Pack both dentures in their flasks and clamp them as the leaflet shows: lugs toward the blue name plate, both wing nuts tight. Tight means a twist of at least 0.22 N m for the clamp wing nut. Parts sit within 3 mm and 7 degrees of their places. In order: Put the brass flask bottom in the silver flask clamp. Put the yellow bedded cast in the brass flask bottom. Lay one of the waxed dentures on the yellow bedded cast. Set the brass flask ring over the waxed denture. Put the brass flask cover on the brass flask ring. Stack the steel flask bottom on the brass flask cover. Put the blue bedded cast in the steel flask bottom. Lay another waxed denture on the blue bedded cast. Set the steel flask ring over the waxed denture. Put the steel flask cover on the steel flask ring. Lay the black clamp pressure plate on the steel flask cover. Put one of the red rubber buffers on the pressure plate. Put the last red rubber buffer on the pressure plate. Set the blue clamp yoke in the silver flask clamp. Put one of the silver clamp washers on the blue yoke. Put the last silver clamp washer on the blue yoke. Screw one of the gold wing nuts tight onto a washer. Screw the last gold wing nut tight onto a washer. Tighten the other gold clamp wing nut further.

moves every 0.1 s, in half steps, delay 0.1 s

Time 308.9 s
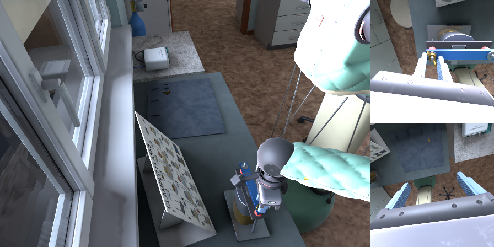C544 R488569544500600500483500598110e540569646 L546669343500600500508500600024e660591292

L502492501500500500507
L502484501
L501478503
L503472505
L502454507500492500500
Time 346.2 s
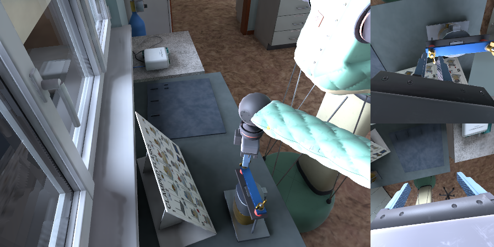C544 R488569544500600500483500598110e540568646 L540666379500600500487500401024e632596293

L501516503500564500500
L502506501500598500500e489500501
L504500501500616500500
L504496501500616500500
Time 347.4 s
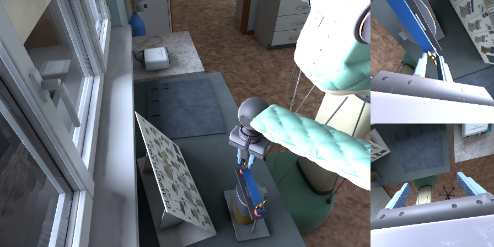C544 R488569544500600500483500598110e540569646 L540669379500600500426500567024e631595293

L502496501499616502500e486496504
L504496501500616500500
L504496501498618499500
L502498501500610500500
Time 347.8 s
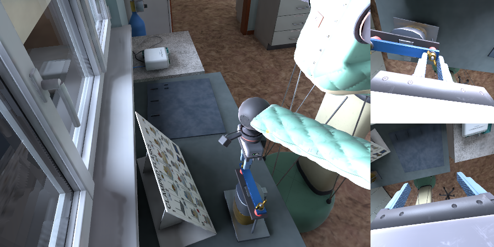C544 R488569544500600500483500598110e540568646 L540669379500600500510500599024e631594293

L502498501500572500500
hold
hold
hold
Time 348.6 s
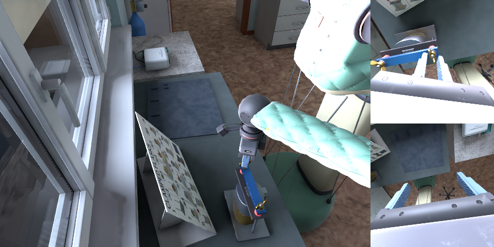C544 R488569544500600500483500598110e540568646 L540665379500600500515500599024e632593293

L502496501500386500500
L502500501500384500500
L502498501500380500500
L502498501500384500500e489500501
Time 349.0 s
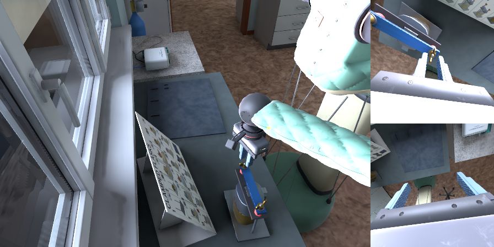C544 R488569544500600500483500598110e540568646 L540665379500600500438500578024e632594293

L504498501500382500500
L501496503500382500500
L501496503500384500500
L502498501500384500500
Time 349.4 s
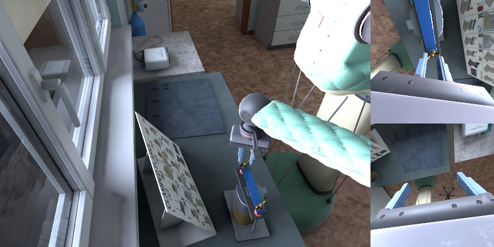C544 R488569544500600500483500598110e540568646 L540665379500600500400500506024e632595293

L502498501500384500500
L502496501500384500500e486502504
L502498501500384500500
L502498501500382500500
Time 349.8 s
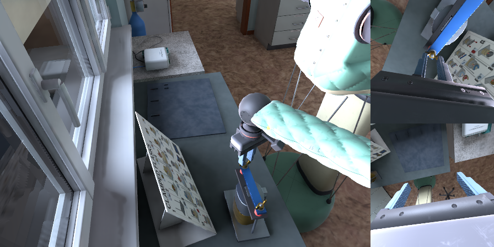C544 R488569544500600500483500598110e540568646 L540665379500600500429500430024e632595293

L504498501500382500500
L502498501500394500500
L502512501502444501500e489502503
L502524501500508500500
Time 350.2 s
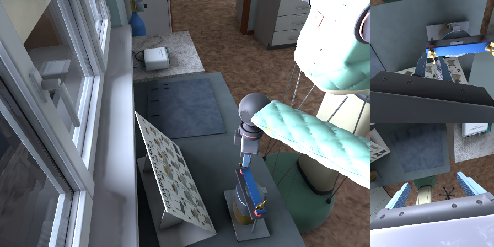C544 R488569544500600500483500598110e540568646 L540667379500600500487500401024e632596293

L502516501499564502500
L501504503500598500500
L503498503500614500500
L504498501500616500500
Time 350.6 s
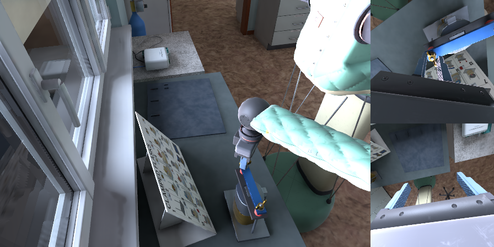C544 R488569544500600500483500598110e540569646 L540669379500600500434500425024e631596294

L502498501500618500500e487496502
L502496501500616500500
L502496501499618502500
L502498501499616502500
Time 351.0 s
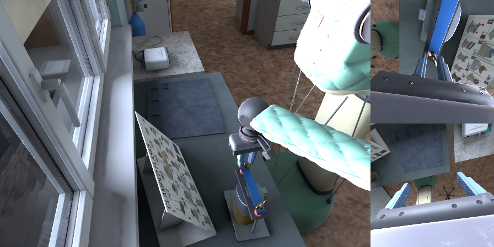C544 R488569544500600500483500598110e540568646 L540669379500600500401500488024e631595293

L502498501500620500500e487498502
L502498501498618499500
L502496501499616502500
L502496501499616502500
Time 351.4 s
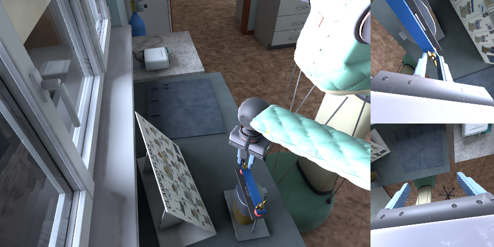C544 R488569544500600500483500598110e540569646 L540669379500600500425500566024e631595293

L504498501500618500500e486498504
L504498501498616499500
L502498501500620500500
L502494501500608500500
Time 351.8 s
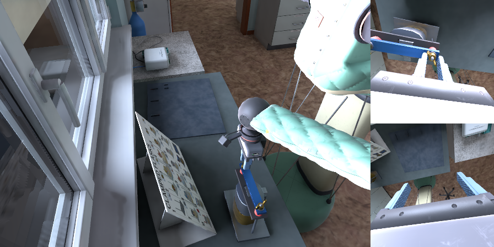C544 R488569544500600500483500598110e540568646 L540669379500600500510500599024e631594293

L502482501500554500500
L502472501500492500500e492490499
L502478501500434500500e492492499
L502490501500400500500e489500503
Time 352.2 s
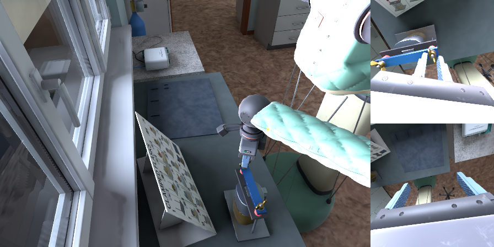C544 R488569544500600500483500598110e540568646 L540666379500600500524500597024e631593293

L502496501500386500500e489504503
L502496501500384500500
L502498501500382500500
L501498503500384500500
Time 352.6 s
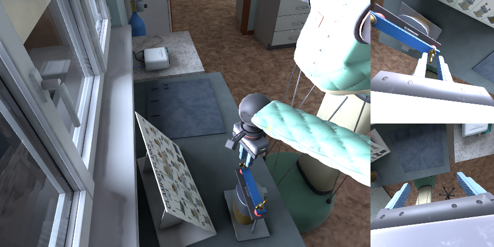C544 R488569544500600500483500598110e540569646 L540665379500600500438500579024e632593293

L502498501500382500500
L502496501500382500500e489504503
L504498501500384500500
L501498503500382500500
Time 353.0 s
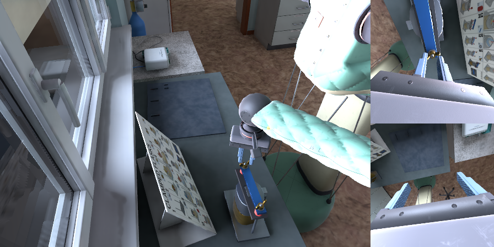C544 R488569544500600500483500598110e540568646 L540665379500600500401500516024e632594293

L502498501500382500500
L502498501500384500500e486502504
L502498501500382500500
L502496501500384500500
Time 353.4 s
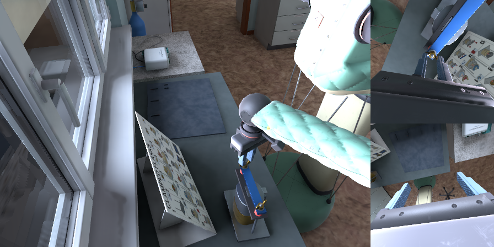C544 R488569544500600500483500598110e540568646 L540666379500600500429500430024e632595293

L502496501500384500500
L502500501500392500500
L502512501500446500500
L502522501500510500500e487504502
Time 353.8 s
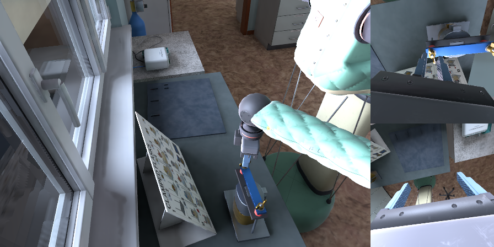C544 R488569544500600500483500598110e540568646 L540666379500600500488500401024e632596293

L504518501500566500500e487500502
L501506503500598500500e487502502
L501498503500614500500
L502498501500616500500
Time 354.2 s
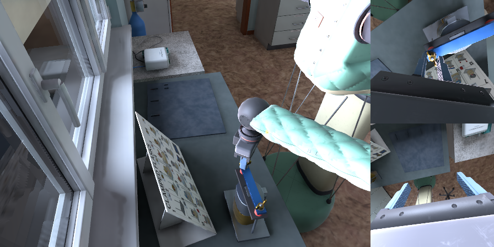C544 R488569544500600500483500598110e540568646 L540669379500600500434500425024e631596294

L504498501500618500500e489496501
L502496501499618502500
L502496501499618502500
L502496501500620500500
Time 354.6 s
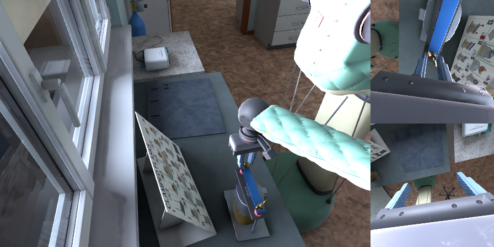C544 R488569544500600500483500598110e540568646 L540669379499600500400499500024e631595293

L502496501500616500500
L502496501500618500500e487496502
L502498501499618502500
L502498501497620501500
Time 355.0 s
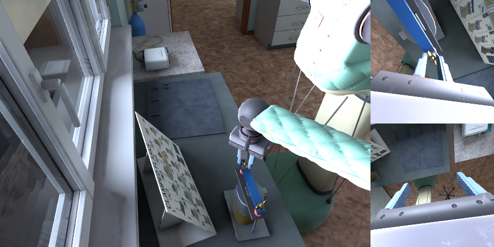C544 R488569544500600500483500598110e540569646 L540669379500600500433500574024e631594293

L502496501498618499500
L502496501500618500500e487492502
L502498501500618500500
L504498501499608502500
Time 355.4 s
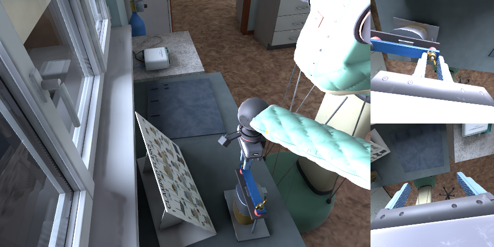C544 R488569544500600500483500598110e540569646 L540669379500600500499500600025e631594293

L504498501500572500500
L504498501500528500500
hold
hold
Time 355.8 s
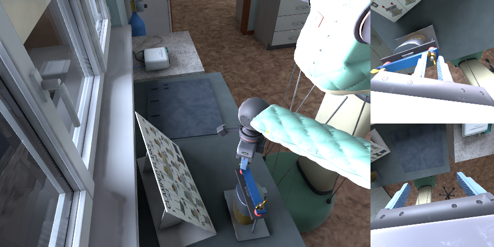C544 R488569544500600500483500598110e540568646 L540669379500600500540500591025e631593293

L502482501500484500500
L502472501500462500500
L502474501500428500500
L502490501500400500500
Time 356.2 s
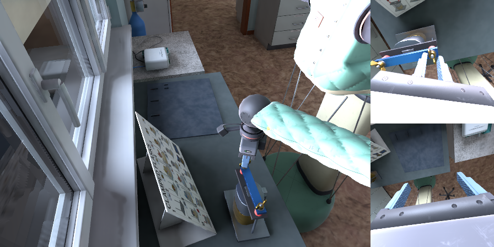C544 R488569544500600500483500598110e540568646 L540666379500600500514500599024e631593293

L502496501500388500500e489500501
L502498501500384500500
L502498501500382500500
L502498501500380500500
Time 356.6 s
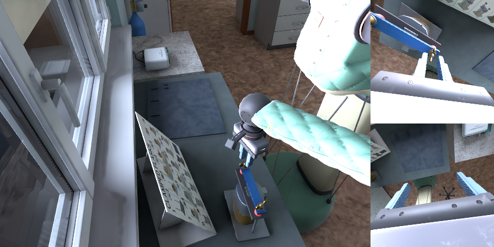C544 R488569544500600500483500598110e540569646 L540666379500600500438500579024e631593293

L502498501500380500500
L502498501500384500500e489500501
L502496501500384500500
L501496503500382500500
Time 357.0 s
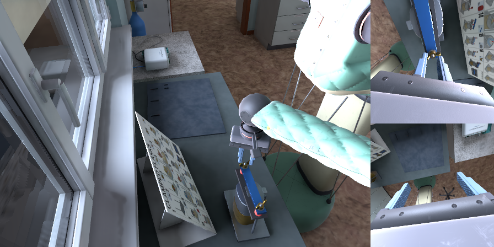C544 R488569544500600500483500598110e540568646 L540665379500600500400500506024e631593293

L503500503500384500500
L502498501500384500500
L502498501500384500500e492502499
L502496501500380500500
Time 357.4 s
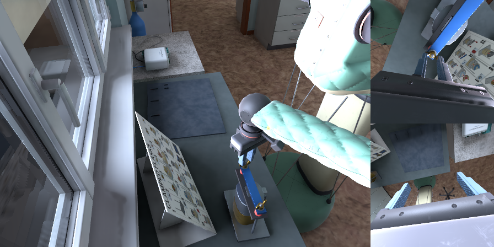C544 R488569544500600500483500598110e540569646 L540666379500600500428500430024e632595293

L502496501500382500500
L502500501500392500500
L502512501500446500500
L502522501500502500500
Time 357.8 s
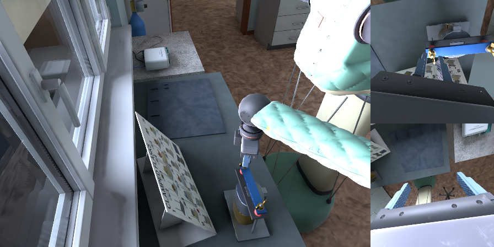C544 R488569544500600500483500598110e540569646 L540667379500600500487500401024e632596293

L502518501500518500500
hold
hold
hold
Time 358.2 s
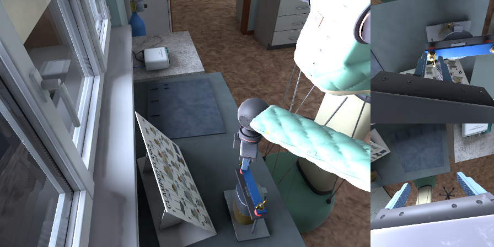C544 R488569544500600500483500598110e540569646 L540669379500600500480500402024e631596294

hold
L504498501499528502495
L502498501499554502500e489496503
L502498501500568500500
L500498500500568500500
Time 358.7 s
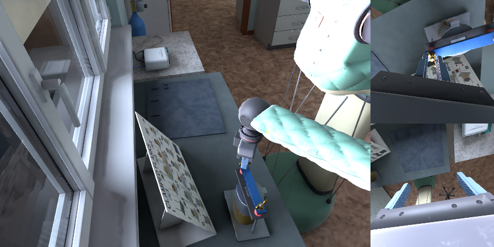C544 R488569544500600500483500598110e540568646 L540669379500600500451500413020e631595293

L502498501500570500500
L502498501500570500500
L502498501500570500500
L502498501500566500500
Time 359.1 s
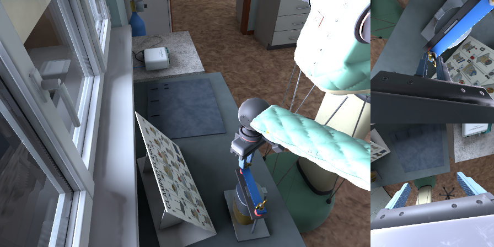C544 R488569544500600500483500598110e540568646 L540669379500600500416500446020e632596293

L502498501499568502500e486498504
L502498501499568502500
L502498501498570499500
L502498501498568499500
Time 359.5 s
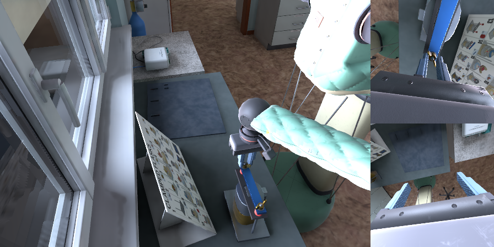C544 R488569544500600500483500598110e540569646 L540669379500600500400500492020e631595293

L502498501500568500500
L502498501500570500500
L502498501500568500500e487496502
L502498501499568502500
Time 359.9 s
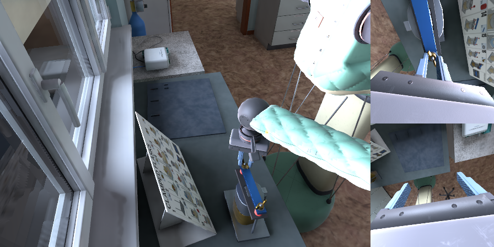C544 R488569544500600500483500598110e540569646 L540669379500600500408500539021e631595293

L502498501499570502500
L502496501500570500500
L502496501500570500500
L502496501500566500500
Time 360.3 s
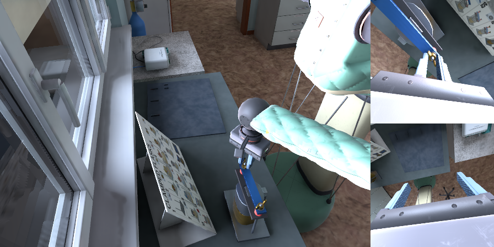C544 R488569544500600500483500598110e540568646 L540669379500600500437500578021e631594293

L502496501500554500500
L502496501500538500500
L502496501500524500500
L502496501500516500500e487496502
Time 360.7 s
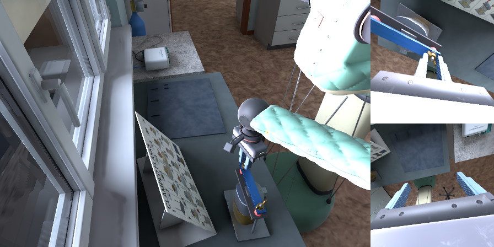C544 R488569544500600500483500598110e540568646 L540669379500600500462500593021e631594293

L502496501500512500500
L502496501499512502500
L502496501499512502500
L504496501500512500500
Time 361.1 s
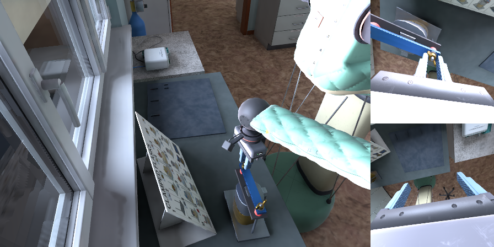C544 R488569544500600500483500598110e540569646 L540669379499600500469500595021e631594293

L504496501500512500500
L504496501500512500500
L504496501500510500500
L504496501500510500500
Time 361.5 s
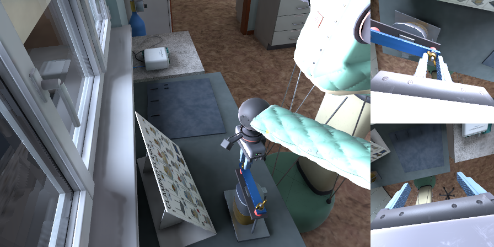C544 R488569544500600500483500598110e540568646 L540669379499600500476500597021e631594293

L504496501500512500500
L504496501500514500500
L504496501500520500500
L504496501500526500500
